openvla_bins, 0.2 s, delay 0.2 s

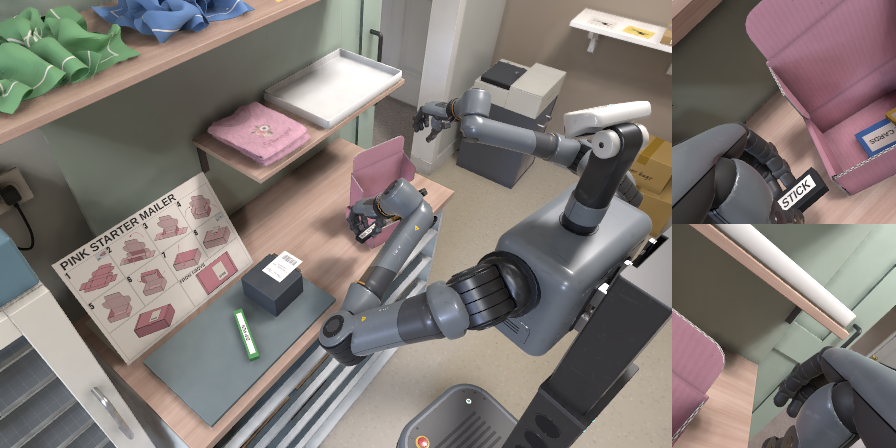R 267 -277 1465, -15 55 82, -56 -73 39, 31, tips 17 23 124, 26 70 125, 6 70 125, -15 70 121. L 89 14 1324, -2 72 70, 68 52 -51, 20, tips 17 -27 123, 25 -64 124, 6 -63 124, -14 -62 121. Base. Camera 1933, 0 -71 -71

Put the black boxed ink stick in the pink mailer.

128 128 128 128 128 128 82 128 128 128 128 128 128 128 128 128 128 128 128 142 114 155 127 137 136 14 128 128 128 128 128 128 128 128 128 128 128 128 128 128 128
